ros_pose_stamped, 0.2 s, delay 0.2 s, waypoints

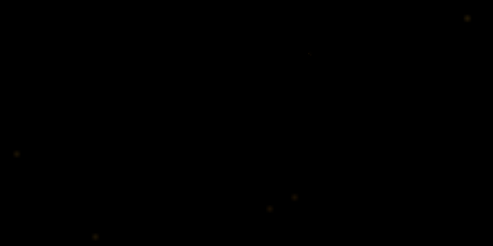R 342 -72 1296, 0 0 -100, 0 -100 0, 80. L 617 163 1208, 67 -66 -34, -70 -71 0, 55. Camera 713 1571 1701, -3 -97 -26, -100 6 -8
right_pose: {position: {x: 0.3420, y: -0.0722, z: 1.2962}, orientation: {x: -1.000, y: -0.001, z: 0.000, w: 0.001}}
right_gripper: {position: 0.0800}
left_pose: {position: {x: 0.6166, y: 0.1635, z: 1.2084}, orientation: {x: 0.757, y: -0.313, z: 0.531, w: 0.217}}
left_gripper: {position: 0.0552}

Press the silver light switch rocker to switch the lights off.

right_pose: {position: {x: 0.3422, y: -0.0722, z: 1.2962}, orientation: {x: -1.000, y: -0.001, z: -0.001, w: 0.000}}
left_pose: {position: {x: 0.6065, y: 0.1731, z: 1.2075}, orientation: {x: 0.758, y: -0.315, z: 0.528, w: 0.219}}
left_gripper: {position: 0.0800}
